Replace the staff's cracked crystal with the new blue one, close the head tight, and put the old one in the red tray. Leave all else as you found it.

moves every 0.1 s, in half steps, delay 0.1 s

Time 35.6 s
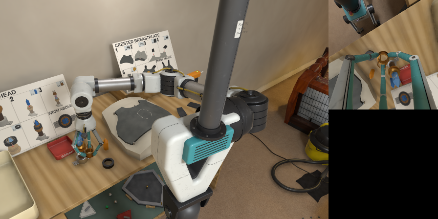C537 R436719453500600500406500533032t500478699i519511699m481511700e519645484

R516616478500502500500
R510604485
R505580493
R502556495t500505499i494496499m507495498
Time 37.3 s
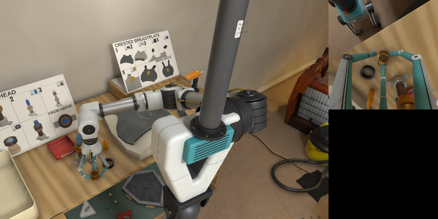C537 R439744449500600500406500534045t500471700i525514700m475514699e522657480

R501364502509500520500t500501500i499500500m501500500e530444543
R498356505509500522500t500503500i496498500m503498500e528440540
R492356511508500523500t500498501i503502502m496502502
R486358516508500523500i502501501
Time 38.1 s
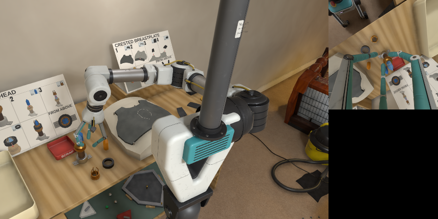C537 R434699455475596509410474534038t500474699i522513700m478512700e529637492

R438504576509500522500e519518506
R444558570509500522500e524544503
R461602550508500523500e531570499
R476616531508500523500e538574498
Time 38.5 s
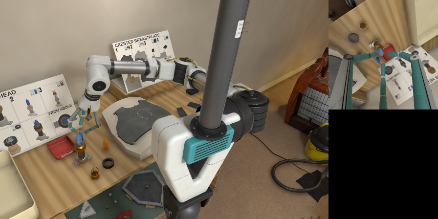C537 R424696467464592514414461532039t500474699i522513700m478512700e531636493

R489606513508500519500e531566495
R496582502t500502500i498499500m502499500e521550493
R496550497t500504500i495497500m505497500
R499524498t500504500
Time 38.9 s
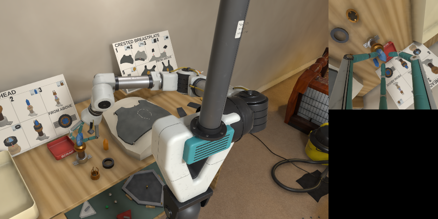C537 R420713472454587517419451531038t500474699i522513700m479512700e536647493

R499508498501500502500t500504500i495497500m505497500
Rt500504500i495497500m505497500
Rt500504500i495497500m505497500
Rt500504500i500500499m500500499
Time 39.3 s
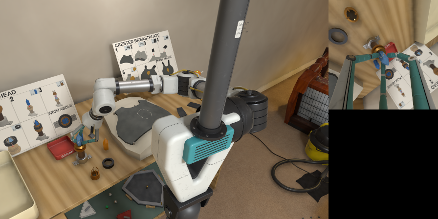C537 R420716472453586518419450530025t500480699i516509700m484509700e537649492

Rt500501499i496498498m504498498
Rt500505498i490495496m510495496
R499486498t500509497i485491495m515491495
R501464497t500510497i485491495m516491495
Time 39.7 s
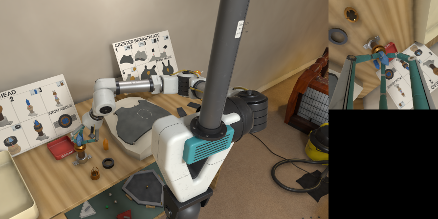C537 R420717472453586518419450530023t500482699i515509699m485508699e537649492

R491442500499502498500i485493495m515493495
R474430507498506496500
R447446519496508493500
R417482530496510493500
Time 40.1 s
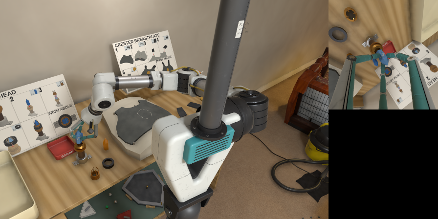C537 R419709473454587518419450532021t500482699i515508699m486507699e535645493

R397524541495512491500
R390558545497514490500
R395578542498514492500
R402590538498514492500
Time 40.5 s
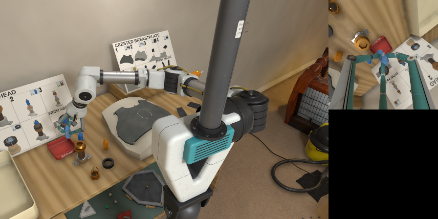C537 R404710479460590518419456538021t500482699i514508699m486507699e520643485

R420590533499512494500
R442580524500510496500
R466560513
R485534506502504499500
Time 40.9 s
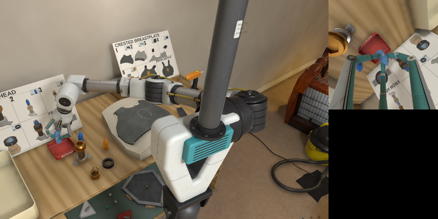C537 R390725485466592519420461545021t500482699i514508699m486507699e503646470

hold
hold
R502498499501500502500
hold
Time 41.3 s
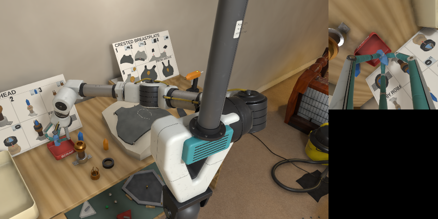C537 R388730486467592520420461546021t500482699i514508699m486507699e500647466

hold
R503522496502500504500
R503544494505500504500
R503556494505500504500
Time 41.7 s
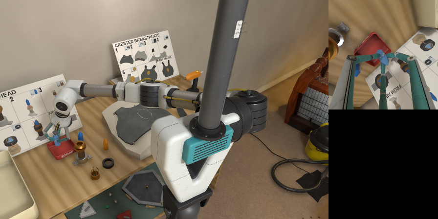C537 R387730486466592520421460546021t500482699i514508699m486507699e501647466

R503548496t500507498i489495497m511495497
R501530497t500502499i496498499m504498499
Rt500499500i501500500m499500500
Rt500499500i501501500m499500500
